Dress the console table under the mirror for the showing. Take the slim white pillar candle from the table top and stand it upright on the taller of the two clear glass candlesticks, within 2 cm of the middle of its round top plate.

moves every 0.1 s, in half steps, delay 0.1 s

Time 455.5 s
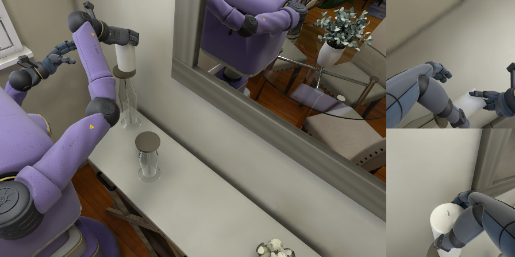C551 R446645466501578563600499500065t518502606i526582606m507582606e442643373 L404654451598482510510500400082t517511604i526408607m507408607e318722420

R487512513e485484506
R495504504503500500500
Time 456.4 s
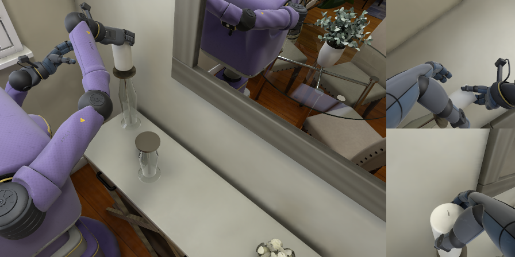C551 R443648470501577564600499500065t517502606i526582606m507582606e441641374 L404654451598482510510500400082t517511604i526408607m507408607e319722420

hold
hold
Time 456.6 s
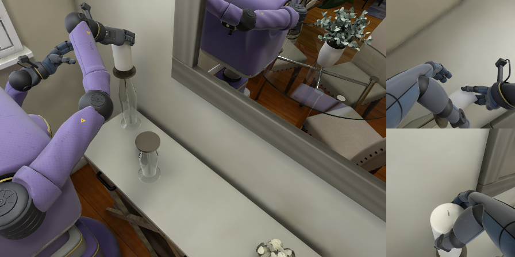C551 R443649470501577564600499500065t517502606i526582606m507582606e441641374 L404654451598482510510500400082t517511604i526408607m507408607e319722420

hold
R499496494
R501500493
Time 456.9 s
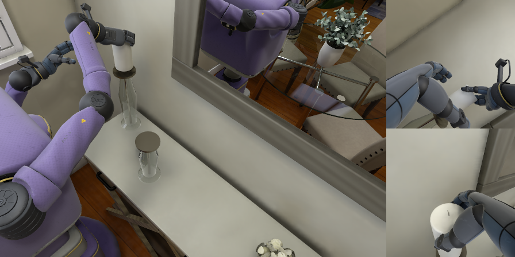C551 R443649470501577564600499500065t517502606i526582606m507582606e441641374 L404654451598482510510500400082t517511604i526408607m507408607e319722420

R502502494e503494500
R502502494e505490496
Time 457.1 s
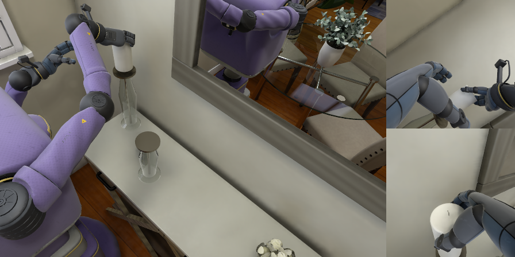C551 R444650470501577563600499500065t517502606i526582606m507582606e442641373 L404653451598482510510500400082t517511604i526408607m507408607e318721420

R502500491e507492498
R502504491t500528498e507496498
